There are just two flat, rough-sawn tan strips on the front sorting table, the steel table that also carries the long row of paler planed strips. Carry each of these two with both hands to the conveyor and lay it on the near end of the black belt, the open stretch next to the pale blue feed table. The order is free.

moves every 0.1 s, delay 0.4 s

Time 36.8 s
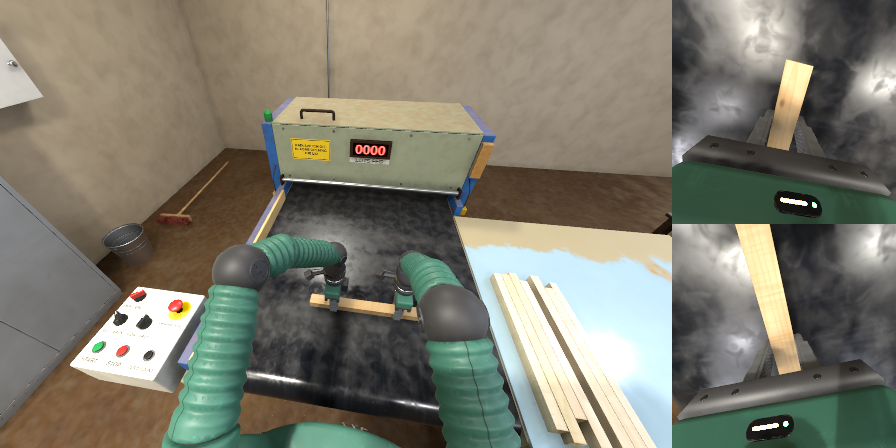C542 R553701355501600500515500599036e543587293 L499702363500600500514500599044e460587314 E512542

R500490499500500500508 L500490499500500500508
R500475499 L500475499
R500466497500503501522 L500466497500503501517
R500466493501509502500 L499466494500509502500
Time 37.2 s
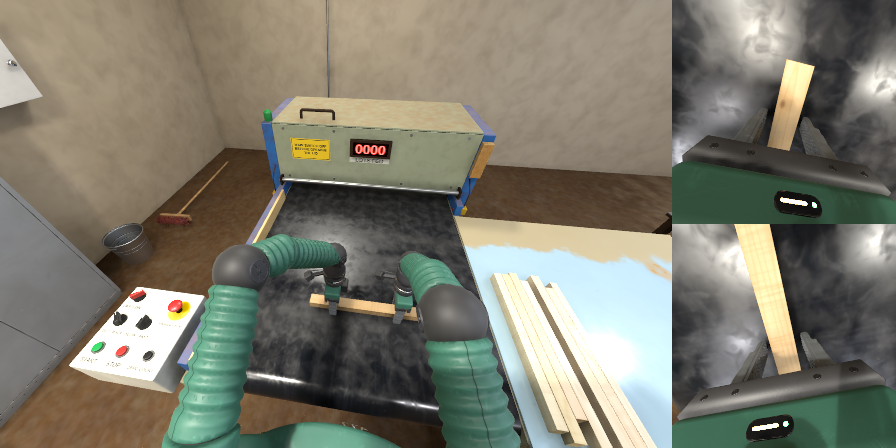C542 R553702355501600500515500599058e543587292 L499702363500600500514500599058e460587313 E512542

R499472491501513503500 L498471493501513503500
R498478491501516504500 L497478492501517504500
R498483489501518505500 L496483490501519505500
R498485485501519505500 L497485487502519504500
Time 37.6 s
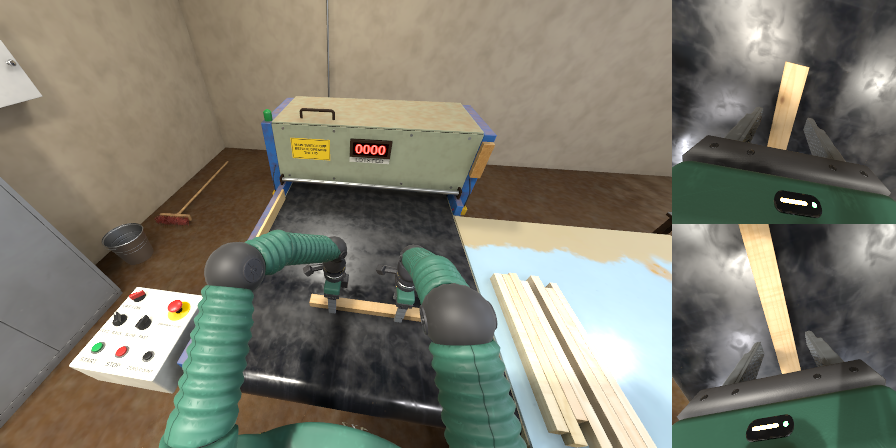C542 R553694355500600500516500599079e543582289 L499694362499600500516500599079e459582310 E512542

R498487480502519504500 L496487483502518504500e495487489
R497489475502518504500 L494489478502518504500
R496491470502518504500 L493492474502519504500
R496493465503519504500 L492494470503519504500
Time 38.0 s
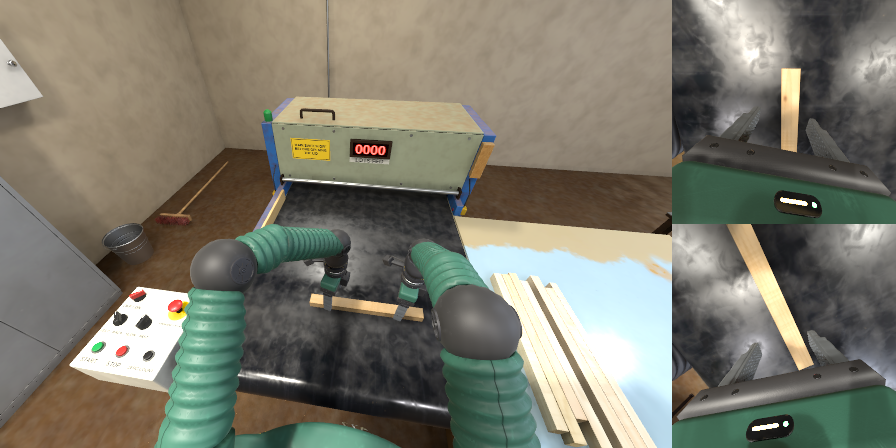C542 R553684351495600503539499592080e544574283 L498684359494600503539500592080e458576306 E512542

R496496461503518503500 L491496466503518504500
R497497457503517503500 L491497462503517503500
R496499459502515503500 L492498464502514502500
R497500466501511502500 L493499471501511502500
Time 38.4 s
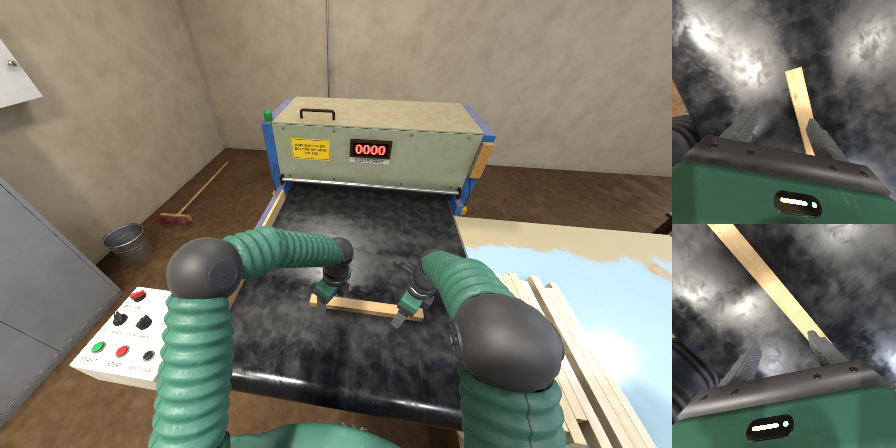C542 R551680341490599509563500578080e544565274 L495680351490599508563500577080e456568299 E512542

R498500478501506501500 L495500481501507501500
R499500491500503500500 L498500492
hold
hold
